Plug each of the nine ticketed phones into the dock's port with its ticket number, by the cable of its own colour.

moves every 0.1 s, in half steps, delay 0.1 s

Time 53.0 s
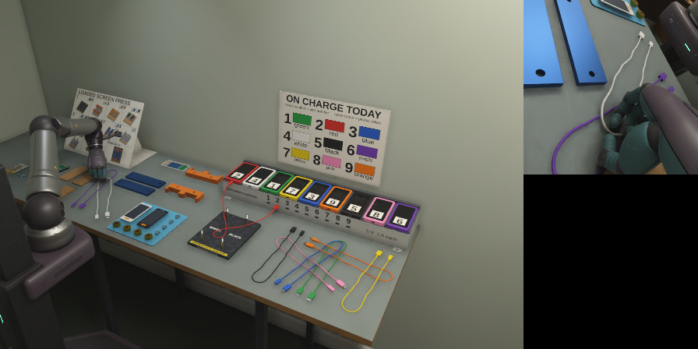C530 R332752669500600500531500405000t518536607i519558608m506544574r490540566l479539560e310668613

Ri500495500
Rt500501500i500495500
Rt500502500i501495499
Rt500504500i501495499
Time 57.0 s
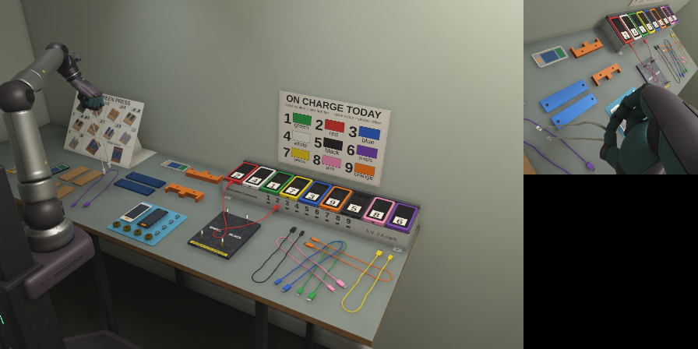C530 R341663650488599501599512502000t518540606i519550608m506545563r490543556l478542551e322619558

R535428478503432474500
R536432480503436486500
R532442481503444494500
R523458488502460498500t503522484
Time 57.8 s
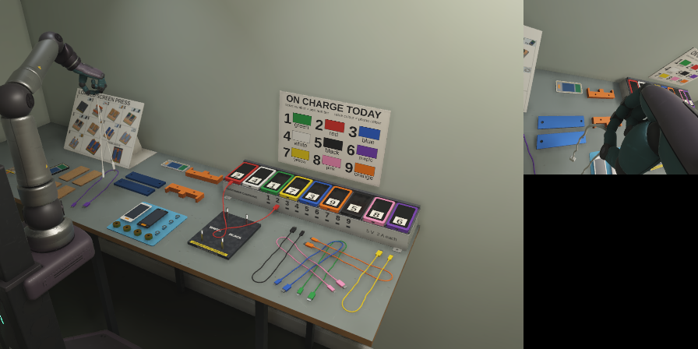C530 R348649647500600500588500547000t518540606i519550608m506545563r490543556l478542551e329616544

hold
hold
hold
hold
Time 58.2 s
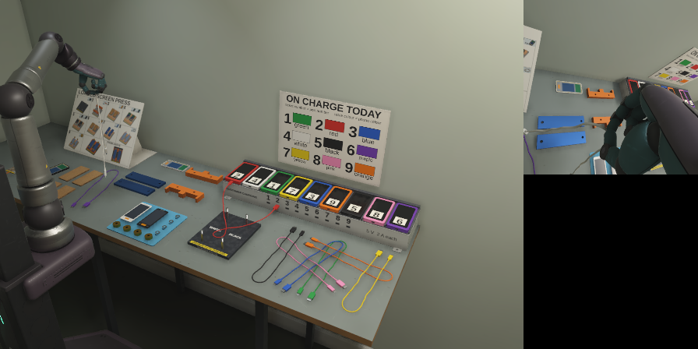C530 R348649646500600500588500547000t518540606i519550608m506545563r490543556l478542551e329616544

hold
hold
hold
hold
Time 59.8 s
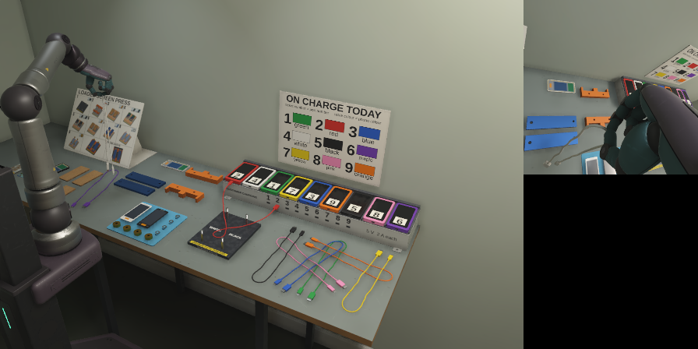C530 R361649640500600500588500547000t518540606i519550608m506545563r490543556l478542551e342616537

B500441500
B501436500
B501433500
B500431500
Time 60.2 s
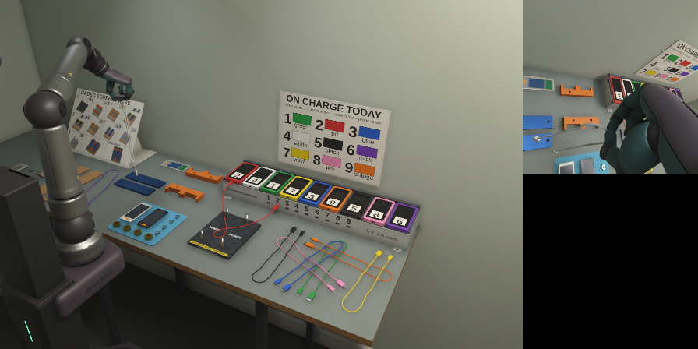C530 R384649627500600500588500548000t518540606i519550608m506545563r490543556l478542551e365616524

B500432500
B500434500
B500438500
B500444500
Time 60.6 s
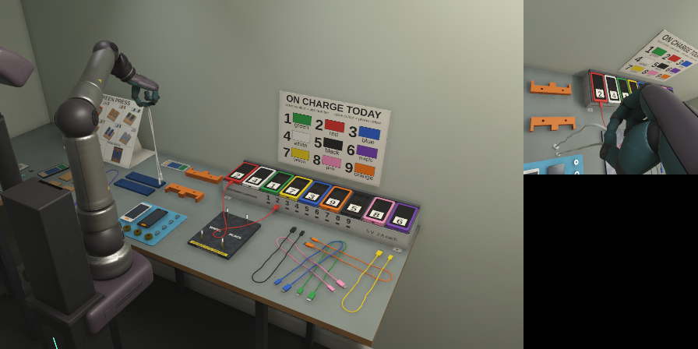C530 R406649614500600500588500548000t518540606i519550608m506545563r490543556l478542551e384616513

B500452500
B500461500
B500471500
B500482500
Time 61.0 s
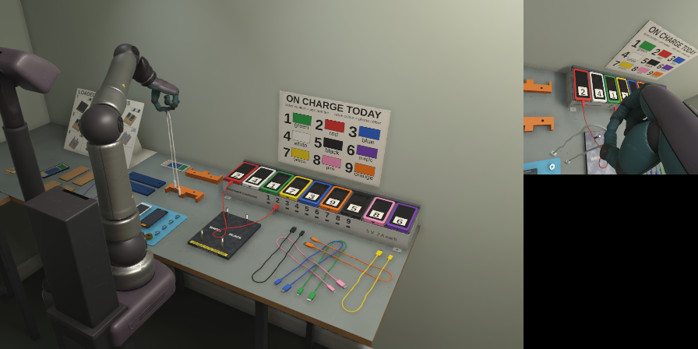C530 R424649604500600500588500548000t518540606i519550608m506545563r490543556l478542551e405616502

hold
hold
hold
B500499500
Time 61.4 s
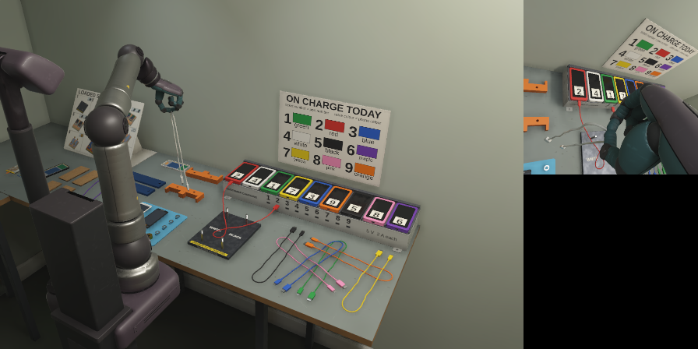C530 R425649604500600500588500548000t518540607i519550608m506545563r490543556l478542551e406616501

hold
hold
hold
hold
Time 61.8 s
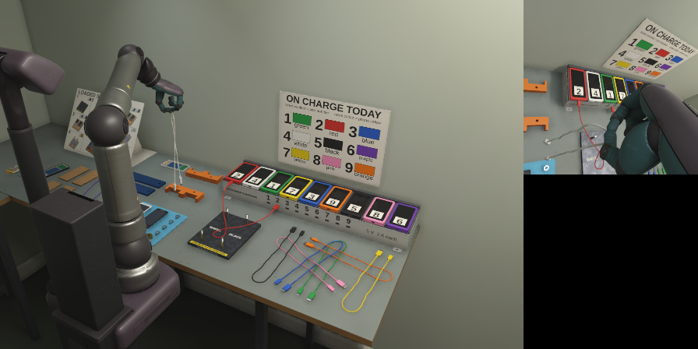C530 R425649603500600500588500548000t518540607i519550608m506545563r490543556l478542551e407616501

hold
hold
R529498487500494500500
R557498478500488500500
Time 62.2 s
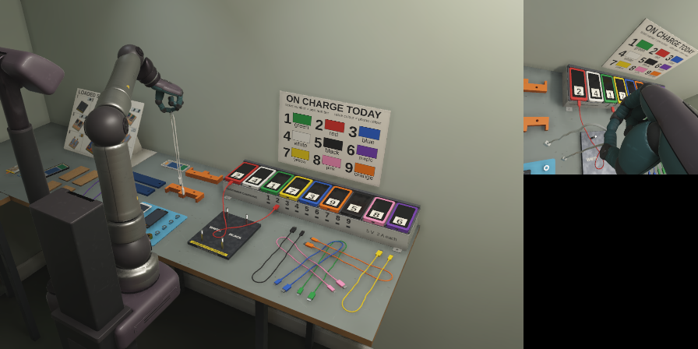C530 R426649603500600500587500549000t518540607i519550608m506545563r490543556l478542551e407616500

R585498467500484500500
R596498463500480500500
R601498461500480500500
R602498462502478500500
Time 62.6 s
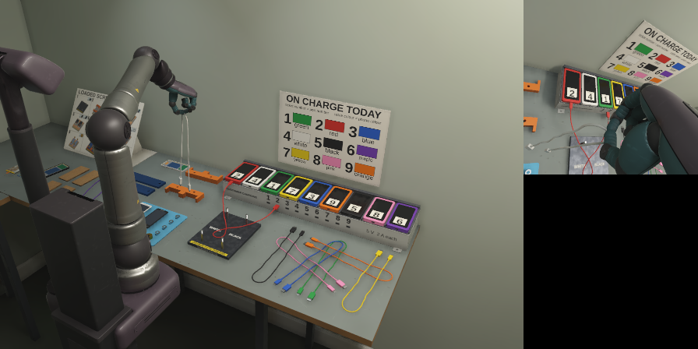C530 R441649598500600499582500558000t518540607i519550608m506545563r490543556l478542551e410616493

R604498462502478500500
R604498462502478500500
R604498462500478498500
R602500462500478498500
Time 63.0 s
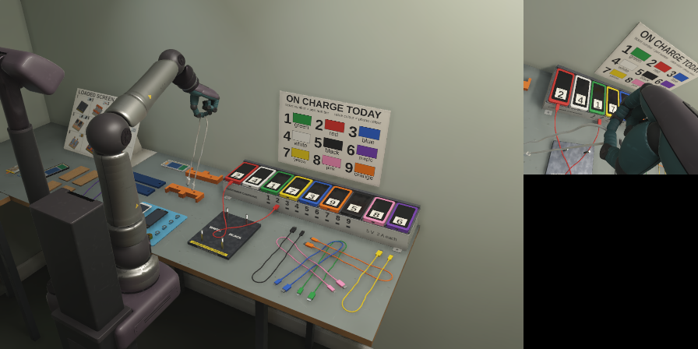C530 R459649592500600500573500568000t518540607i519550608m506545563r490543556l478542551e411616489

R604500466500478498500
R603502468500478500500
R600502475500480500500
R595504479500482500500
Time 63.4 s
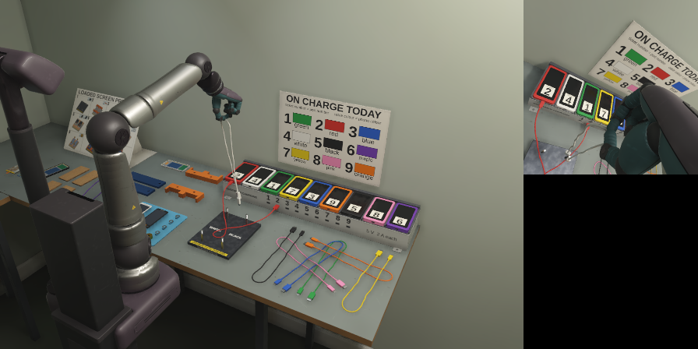C530 R476649586500600499564501577000t518540607i519550608m506545563r490543556l478542551e410616493

R590504484502484498500
R588506487502486498500
R587508491500488498500
R587508493500488500500
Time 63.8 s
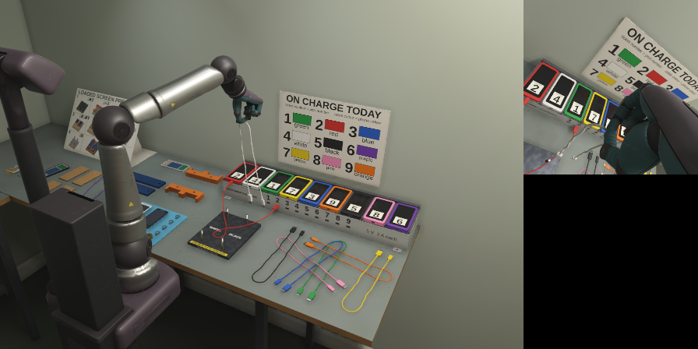C530 R491650584500600500557500582000t518540607i519550608m506545563r490543556l478542551e411617505

R586510497500488500500e537518586
R586510497502486500500e549522580
R586510499502486500500
R586510499500486500500
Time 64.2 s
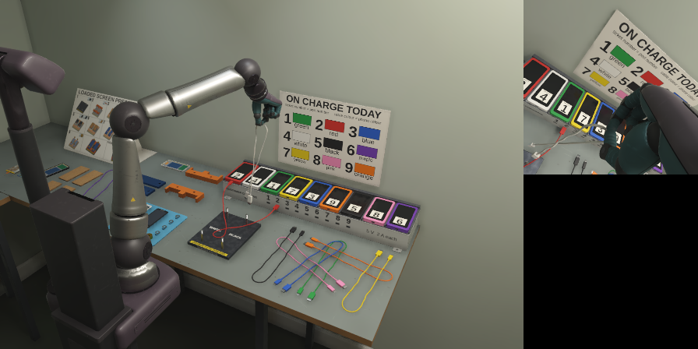C530 R504652584500600500551500586000t519540607i519550608m506545563r490543556l478542551e416619516

R580510498500488500500
R567508498500490500500
R543506498
R521502498
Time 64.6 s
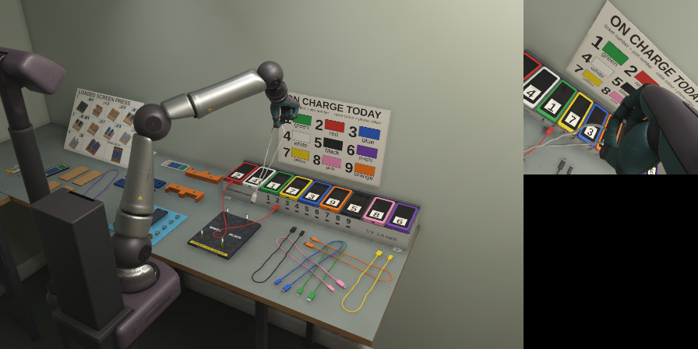C530 R518654584500600499545501589000t519540607i519550608m506545563r490543556l478542551e430625526

hold
hold
hold
hold
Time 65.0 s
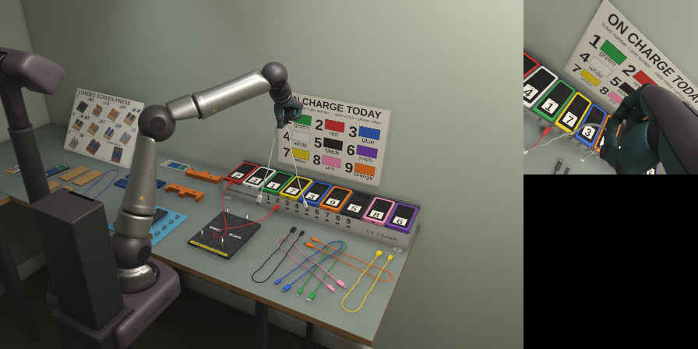C530 R519654584500600500545500589000t519540607i519550608m506545563r490543556l478542551e431625527

hold
R496498497
hold
hold
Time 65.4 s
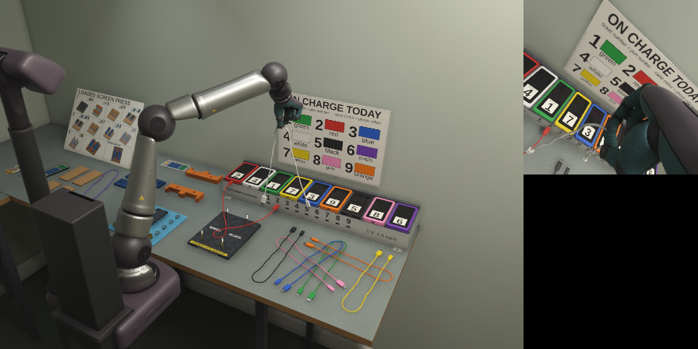C530 R519654584500600500545500589000t519540607i519550608m506545563r490543556l478542551e430625527

hold
hold
hold
hold
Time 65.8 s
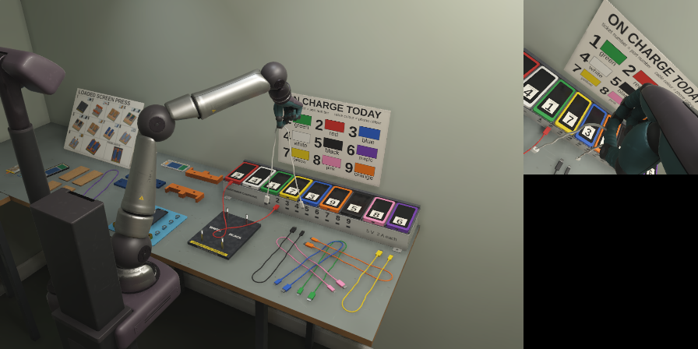C530 R519654584500600500545500589000t519540607i519550608m506545563r490543556l478542551e430625526

hold
hold
hold
hold
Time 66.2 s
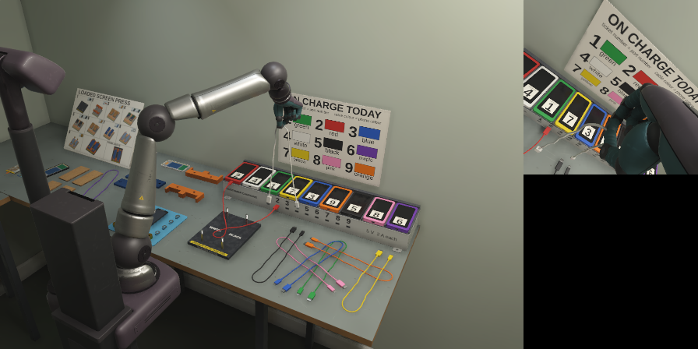C530 R519654584500600500545500589000t519540607i519550608m506545563r490543556l478542551e430625526

hold
hold
hold
hold
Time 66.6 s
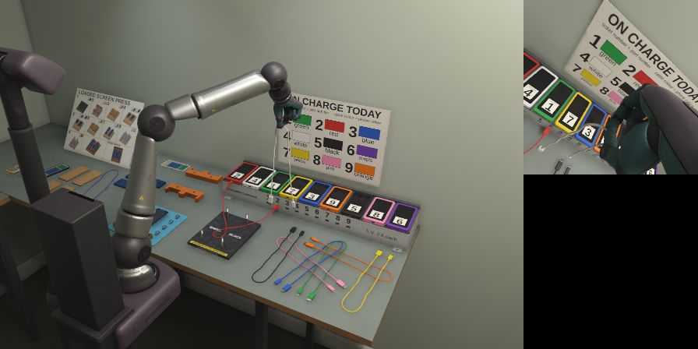C530 R519654584500600500545500589000t519540607i519550608m506545563r490543556l478542551e430625526

hold
hold
hold
hold
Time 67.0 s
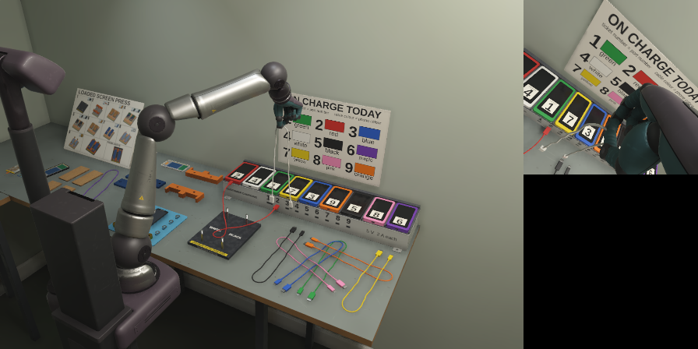C530 R519654584500600500545500589000t519540607i519550608m506545563r490543556l478542551e430625526

hold
hold
hold
hold
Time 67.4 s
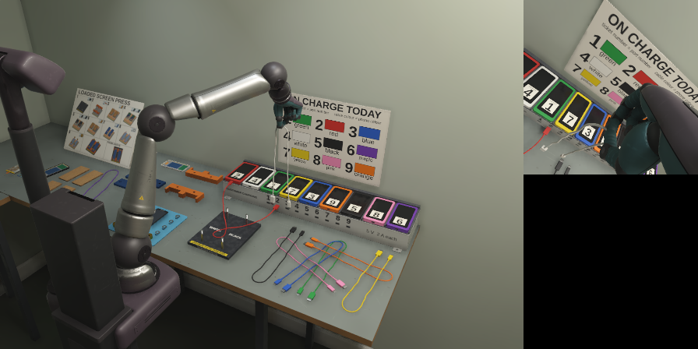C530 R519654584500600500545500589000t519540607i519550608m506545563r490543556l478542551e430625526

hold
hold
hold
hold
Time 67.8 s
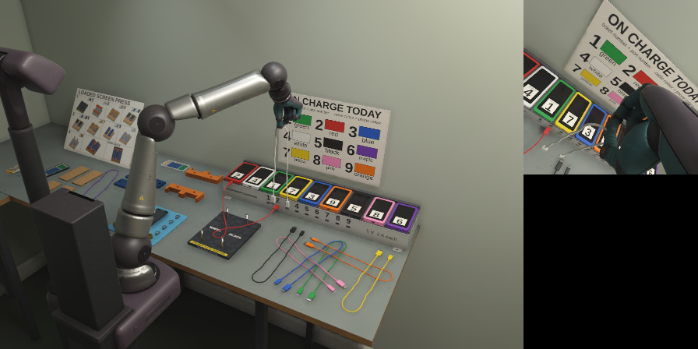C530 R519654584500600500545500589000t519540607i519550608m506545563r490543556l478542551e430625526

hold
hold
hold
hold
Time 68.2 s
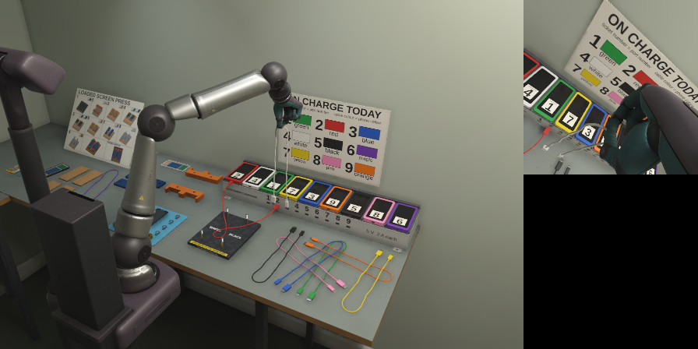C530 R519654584500600500545500589000t519540607i519550608m506545563r490543556l478542551e430625526

hold
hold
hold
hold
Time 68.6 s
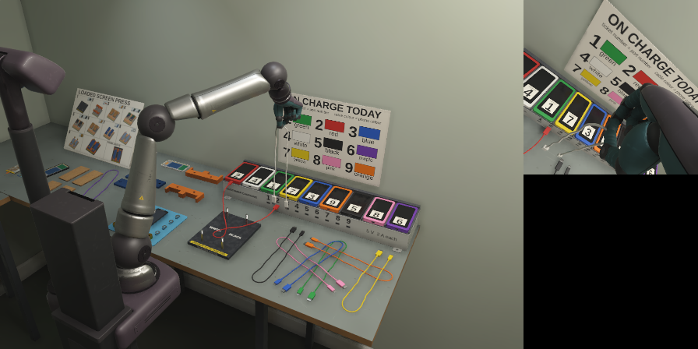C530 R519654584500600500545500589000t519540607i519550608m506545563r490543556l478542551e430625526

hold
R500528498
R502558500
R500588498
R499600494502500498500
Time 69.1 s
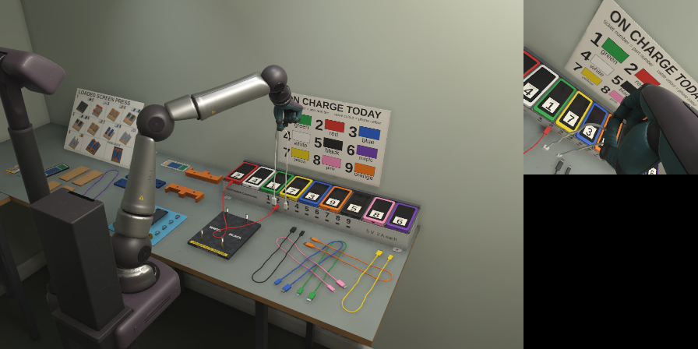C530 R519660585500600500545501589000t519540607i519550608m506545563r490543556l478542551e429624526

R490600476
R479594460e470484476
R468584441
R462576430
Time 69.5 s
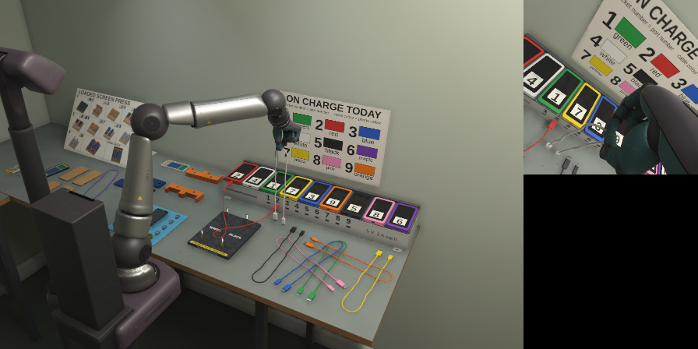C530 R517677581500600501545499589000t519540607i519550608m506545563r490543556l478542551e424622522

R459572423
R459572423
R459572425
R460574428
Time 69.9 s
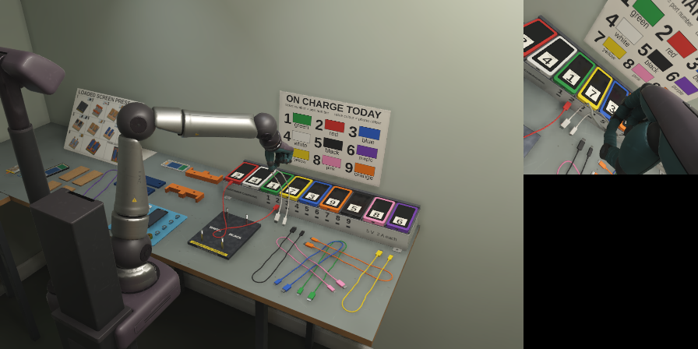C530 R510689568501600501545499589000t519540607i519550608m506545563r490543556l478542551e419618513

R460574428
R461574426
R461576426
R462576428
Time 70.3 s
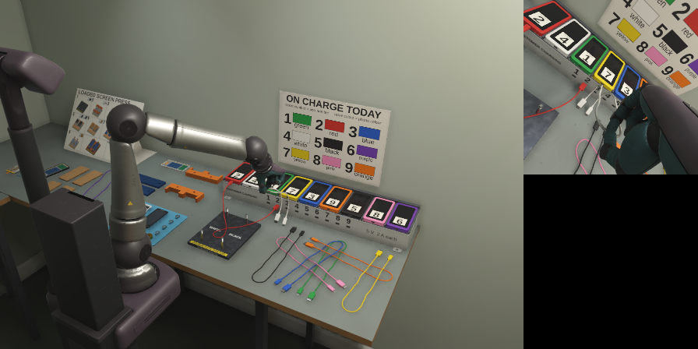C530 R504702556501600501545499589000t519540607i519550608m506545563r490543556l478542551e416617505

R462578430
R462578430
R463580432
R463580432
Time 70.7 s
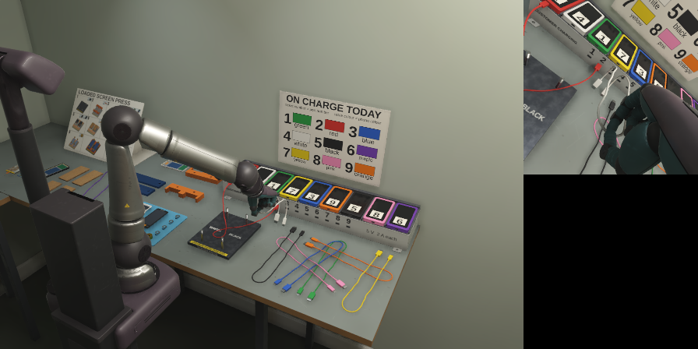C530 R498714546500600501545499589000t519540607i519550608m506545563r490543556l478542551e415616503

R463582432
R463580432
R465580435
R467578437
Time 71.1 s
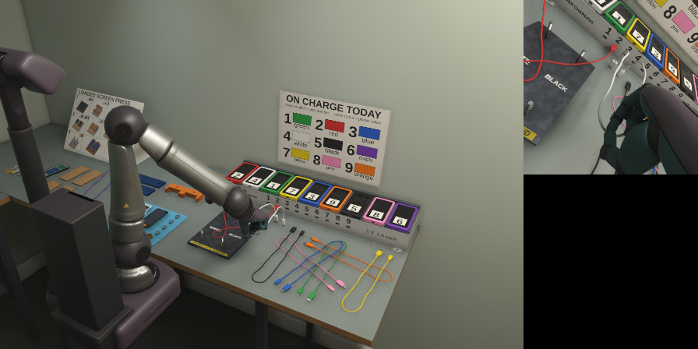C530 R491729533500600501545499589000t519540607i519550608m506545563r490543556l478542551e419617505

R473568448
R477558457e544514536
R482546466
R483542469
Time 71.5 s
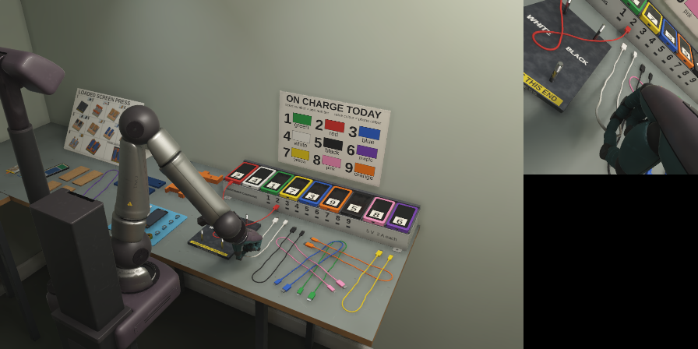C530 R487740525500600501545499589000t519540607i519550608m506545563r490543556l478542551e425619509

R485538471
R485540471
R487538473
R486536475
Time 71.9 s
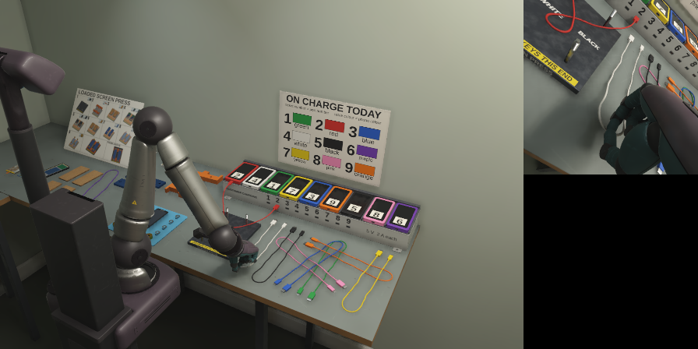C530 R484748520500600500545499589000t519540607i519550608m506545563r490543556l478542551e435622514

R491524484
R494512491
hold
R498500498
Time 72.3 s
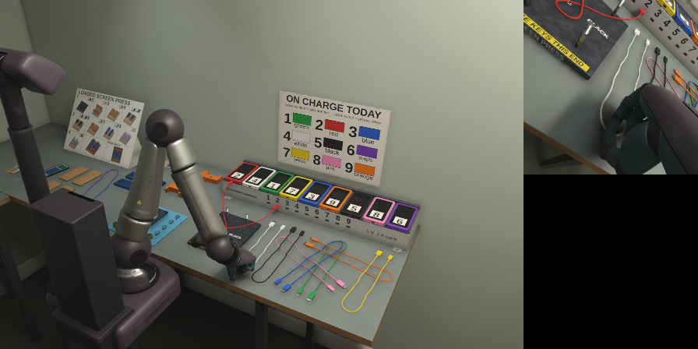C530 R482752517500600500545500589000t519540607i519550608m506545563r490543556l478542551e438624515

hold
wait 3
Rt501516489i503487489m500500502r500499502l500499501
Rt500503496i501500496m500499507r500499504l501498506
Rt499493501i499510500r500497507l501498505
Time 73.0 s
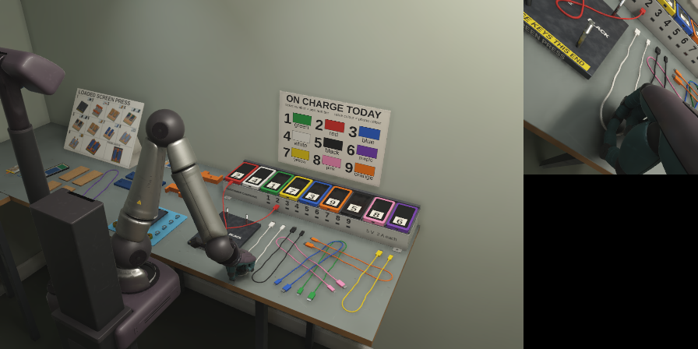C530 R482752517500600500545500589000t519540606i519551607m506545564r490542557l478541552e439624515

Rt499492501i498511501m500499508r500498507l500499503
Rt499491501i498510501m500500506l500500502
Rt499496500i499504501m500500503l500500502
Rt500499500i500499500m500500501r500500502
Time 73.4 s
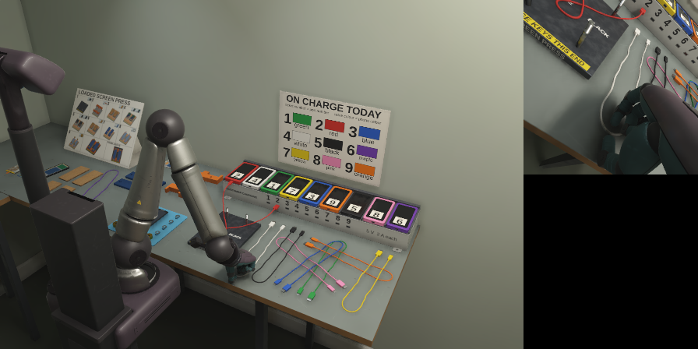C530 R482752517500600500545500589007t517531607i518563608m506543574r490540565l479539558e439624515

Ri500498500l500500502
Rm500500501
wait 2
R500496500
R500482500
R502464500
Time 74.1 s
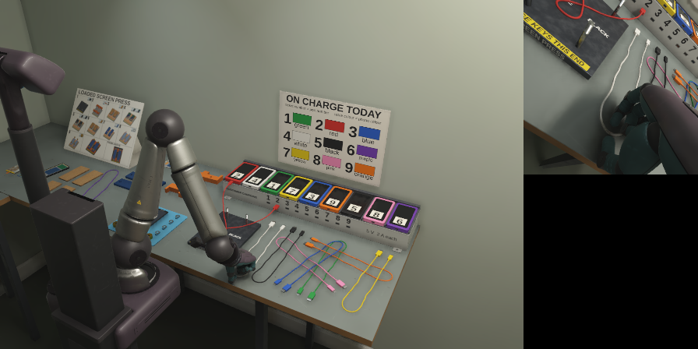C530 R482751517500600500545500589006t518532607i518562608m507543574r490540566l478539559e438623515

R508440512500502500500
R517428528500504500500
R534442559500508500500
R551466587500514500500
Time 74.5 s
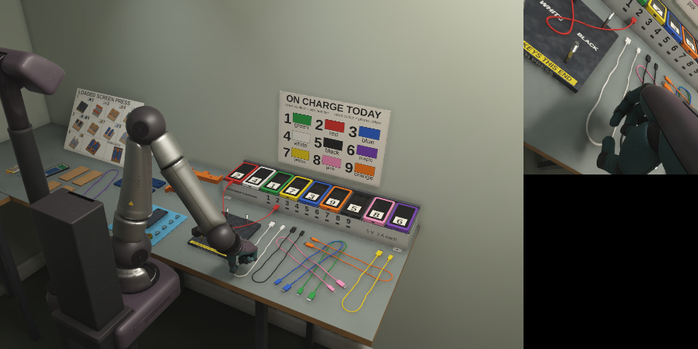C530 R485741521500600500547500588006t518532607i518562608m507543574r490540566l478539559e425619508

R564488607500522500500
R569496614500532500500e510514555
R569498614500548500500
R567498614500562500500
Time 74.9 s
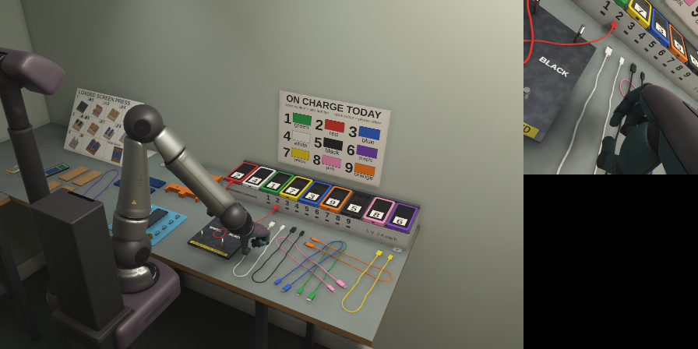C530 R496739540500600500561501579006t518532607i518562608m507543574r490540566l478539559e426620516

R561500602500570498500
R553500589500572498500e476530589
R542500571500570498500e452546619
R534500559500568498500e427570647
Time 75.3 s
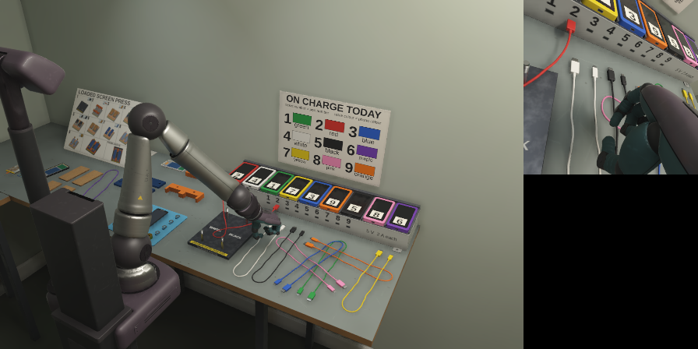C530 R505740554499600500585501553006t518532607i518562608m507543574r490540566l478539559e425623525

R530498550500568498500e405604668
R528496548500572498500e395642678
R530494548500574498500e398674669
R530494550500576498500e419688644
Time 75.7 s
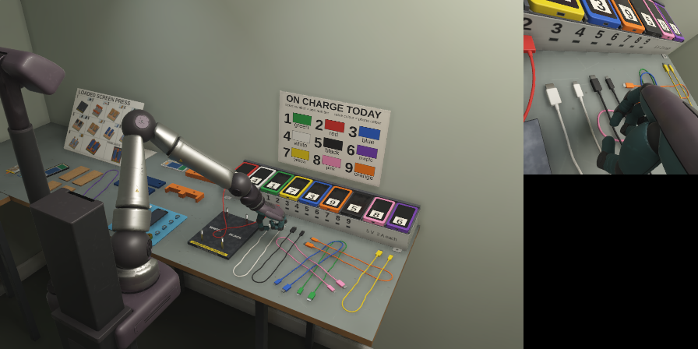C530 R511740564499600500600501510006t518532607i518562608m507543574r490540566l478539559e407646559

R528498546500574498500e449682611
R525502541500572498500
R524510537500564498500
R522520535500552500500
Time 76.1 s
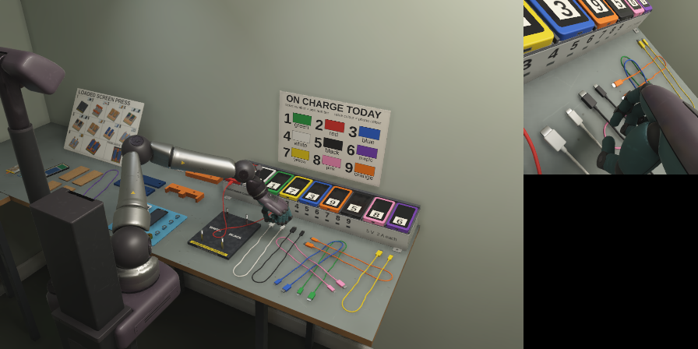C530 R515740572500600500595500469006t518532607i518562608m507543574r490540566l478539559e401674575

R518520526500536500500
R512514514502520500500
hold
hold
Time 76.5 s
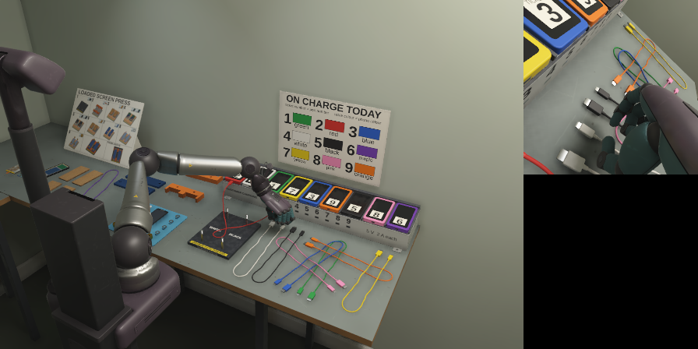C530 R518742576500600500589500454006t518532607i518562608m507543574r490540566l478539559e404682578

hold
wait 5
R503518494500502500500
R503536492500506500500
R503546492
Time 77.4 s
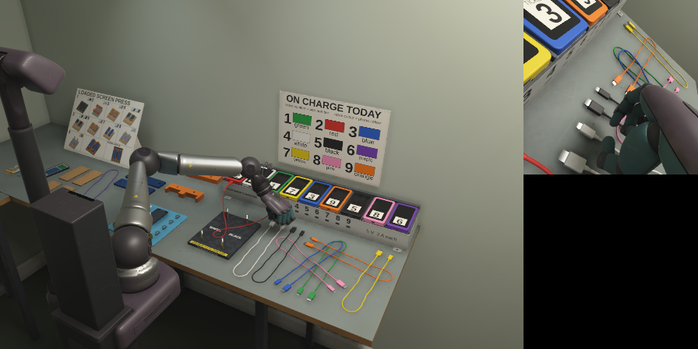C530 R518744576500600500588500453006t518532607i518562608m507543574r490540566l478539559e404683578

R503542494
R503532496e503522505
R501524496e503522505
R500514498e504514503
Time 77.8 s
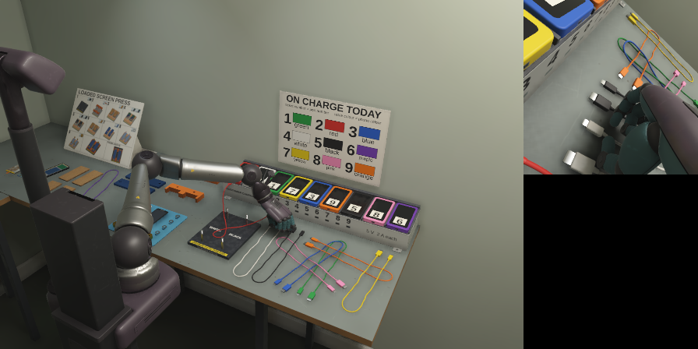C530 R518750575500600500588500452006t518532607i518562608m507543574r490540566l478539559e405686579

hold
hold
Rt500505499i500495500
hold
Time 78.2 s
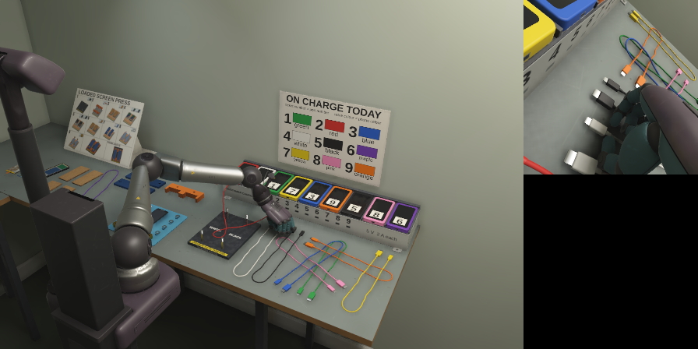C530 R518752575501600500587500452006t517532607i518561608m507543574r490540566l478539559e405687579

Rt500504500i501495500
Ri500495500
Rt500501500
Rt500502500i500496500
